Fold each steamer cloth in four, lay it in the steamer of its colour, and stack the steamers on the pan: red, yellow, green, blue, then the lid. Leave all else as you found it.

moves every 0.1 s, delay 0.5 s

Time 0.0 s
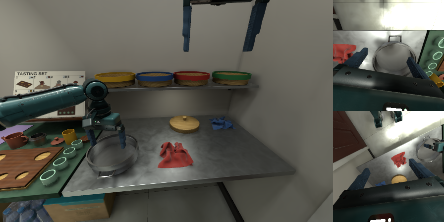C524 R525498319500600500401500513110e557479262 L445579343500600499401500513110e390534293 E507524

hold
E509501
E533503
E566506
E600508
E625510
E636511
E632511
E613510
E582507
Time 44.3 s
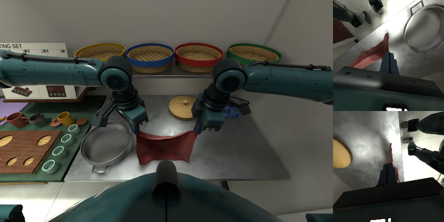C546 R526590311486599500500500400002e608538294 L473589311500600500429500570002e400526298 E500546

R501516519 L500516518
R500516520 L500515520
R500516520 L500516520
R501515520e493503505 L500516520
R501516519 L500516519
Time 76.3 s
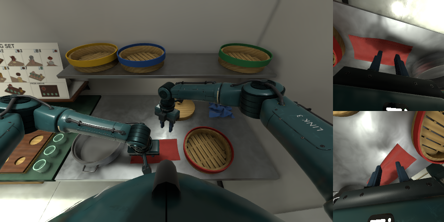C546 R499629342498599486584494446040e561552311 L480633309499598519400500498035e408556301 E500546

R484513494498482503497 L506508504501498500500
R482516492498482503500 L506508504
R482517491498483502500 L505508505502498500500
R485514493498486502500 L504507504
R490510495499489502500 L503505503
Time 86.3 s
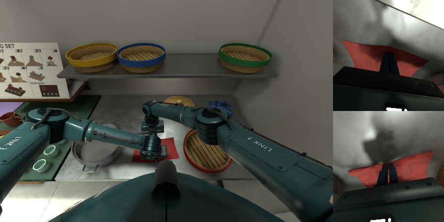C546 R483651336502597477600500508006e532568302 L486651315498597523400501491002e418568302 E500546

hold
R500504499
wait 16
R501501500 L499501499
R501498500 L499498499
R501493500500500500495 L500493499
R500488500 L500488499
R500486501 L500486499499501501500
R500487501 L500486499
R500487501 L500486499
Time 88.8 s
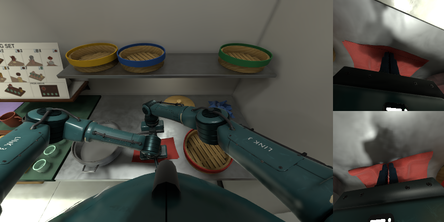C546 R483650336502597477600500508006e532568302 L486651314498597523400501491002e418568302 E500546

R500488501 L500487499
R500490501 L500490500
R500492500 L500493500
R500496500501500500500 L500496499
hold
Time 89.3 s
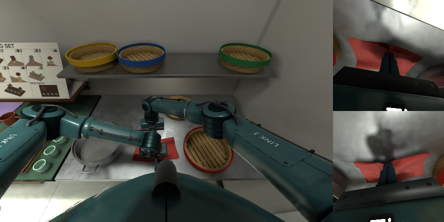C546 R483644336502597477600500508002e536565304 L486645314498598522400500492002e417565302 E500546

hold
hold
R500503500 L500503500
R500505500 L500505500
R500508500 L500508500e502501500
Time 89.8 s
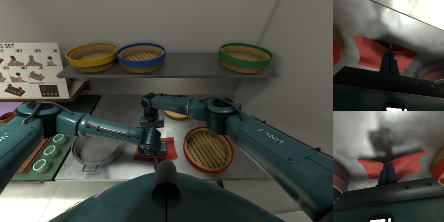C546 R483640336502598478600500508002e538562306 L486641314498598522400500492002e416563303 E500546

R500510500 L500509500
R499511500 L500510501
R500511500 L500510500
R500511500 L500510501
R500511499 L500510501501500499500
R499509499499499500500 L500509500
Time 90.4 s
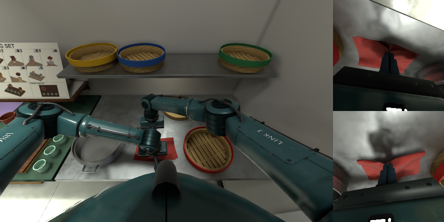C546 R483642337502598478600500508002e538563305 L486643314498598522400500492002e416564303 E500546

R500507500 L500506500
R500504500500500500500
hold
hold
hold
